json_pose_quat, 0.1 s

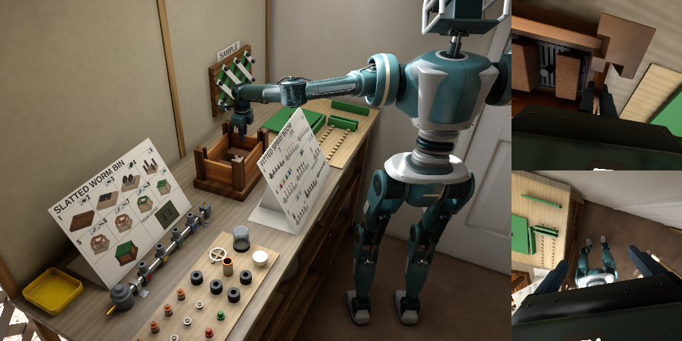R 404 -103 1332, 0 0 -100, 0 -100 0, 110. L 166 703 969, 0 0 -100, 91 -42 0, 11. Base. Camera -1241 632 1835, 80 1 -59, 1 -100 -1
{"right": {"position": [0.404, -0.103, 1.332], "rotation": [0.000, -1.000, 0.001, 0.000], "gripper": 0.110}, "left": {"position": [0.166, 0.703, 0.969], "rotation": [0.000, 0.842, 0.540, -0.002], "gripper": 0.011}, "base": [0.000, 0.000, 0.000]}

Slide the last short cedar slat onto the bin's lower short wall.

{"left": {"position": [0.166, 0.703, 0.966], "rotation": [0.000, 0.842, 0.539, -0.002], "gripper": 0.000}}
